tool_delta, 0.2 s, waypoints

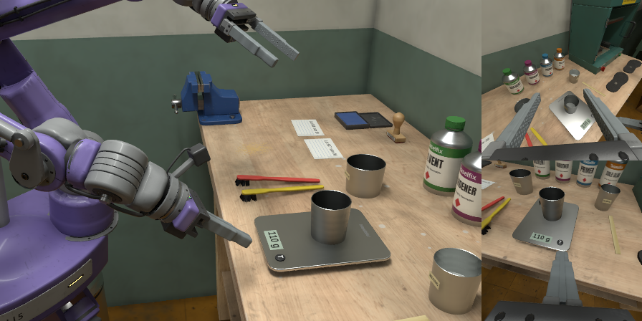R 1 453 646, 72 64 26, 34 0 -94, 0. L 73 207 858, 73 49 -47, -50 -9 -86, 80. Camera 531, 0 44 90, 100 0 0

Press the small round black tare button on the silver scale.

R498495514499499500501 L500500500
